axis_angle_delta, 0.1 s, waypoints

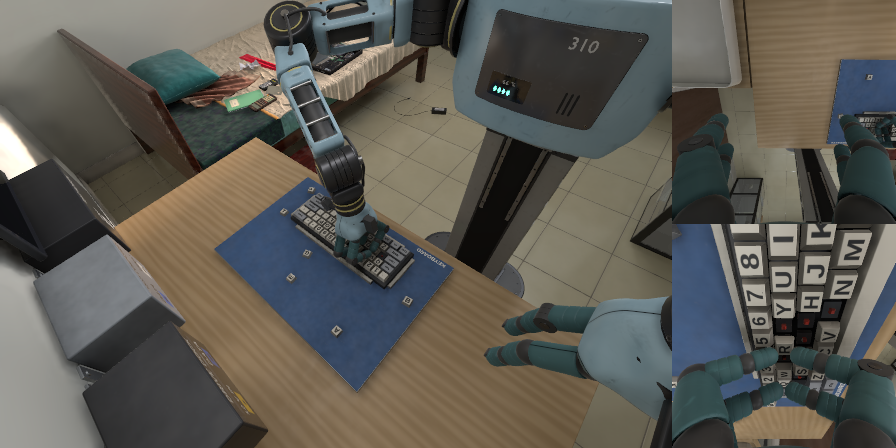R 409 -127 33, 0 26 -97, -100 0 0, 10, tips 19 -13 109, 19 13 110, -19 8 108, -19 -8 108. L 524 212 296, 0 0 -100, 0 -100 0, 112, tips 19 66 131, 19 -66 131, -19 -66 131, -19 66 131. Base. Camera 682 110 606, -40 -47 -79, -68 73 -9

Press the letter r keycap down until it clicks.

right position: 0.0 0.0 0.2; rotation: -0.14 0.99 0.02 0.4; gripper: 0.6; thumb: 0.0 0.3 0.0; index: 0.0 -0.3 -0.1; middle: 0.0 0.1 0.1; ring: 0.0 0.0 0.1
left position: 0.0 0.0 0.0; rotation: -0.02 -1.00 -0.05 0.1
base: 0.0 0.0 0.0
